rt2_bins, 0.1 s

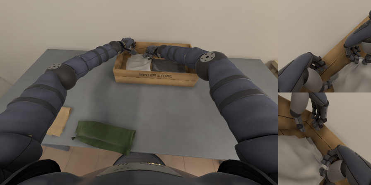R 810 -70 29, 29 10 -95, 90 31 31, 9, tips 16 37 123, 21 61 124, 4 63 125, -13 60 121, -27 61 109. L 823 50 86, 45 -18 -88, -81 33 -48, 31, tips 15 -24 124, 21 -70 125, 4 -70 125, -13 -71 122, -28 -73 109. Base. Head 0 55. Camera 122 0 552, 57 0 -82, 0 -100 0

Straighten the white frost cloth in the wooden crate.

0 128 128 128 128 128 128 255 128 128 128 128 128 128 128 128 128 128 128 128 128 128 128 128 128 128 128 128 128 171 128 128 128 128 128 128 128 128 128 128 128 128 128 128 128 128 128 128 128 128
